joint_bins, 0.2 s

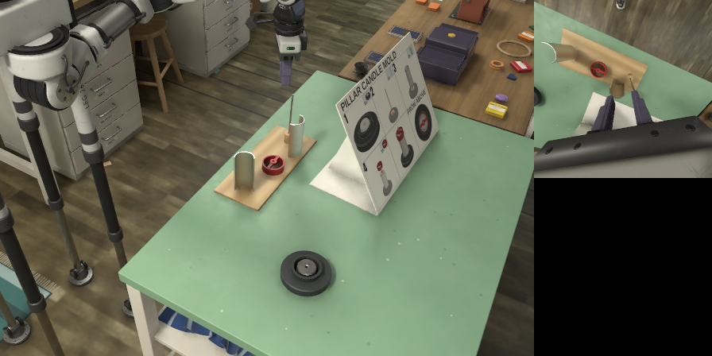R joints -95 102 79 89 78 101 145, 593 406 233, 0 0 -100, -61 79 0, 30. Torso joints 678. Camera 1141 -587 935, -37 63 -68, 84 53 3

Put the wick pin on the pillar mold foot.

132 127 132 113 131 128 135 70 128
